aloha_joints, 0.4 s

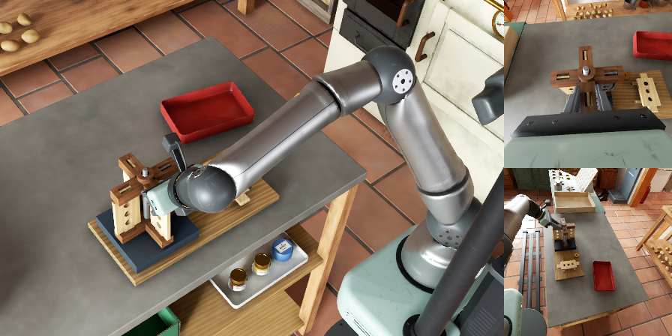R joints -27 32 57 93 -75 74 -78, 402 482 184, 70 3 -71, 4 -100 0, 27. Torso joints 372. Base. Camera -283 911 1183, 47 -46 -75, -62 -78 9
[-0.465, 0.557, 0.987, 1.629, -1.309, 1.287, -1.364, 0.25, 0.372, 0.000, 0.000, 0.000]

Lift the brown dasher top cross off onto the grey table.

[-0.462, 0.543, 0.994, 1.607, -1.291, 1.300, -1.395, 0.10, 0.372, 0.000, 0.000, 0.000]
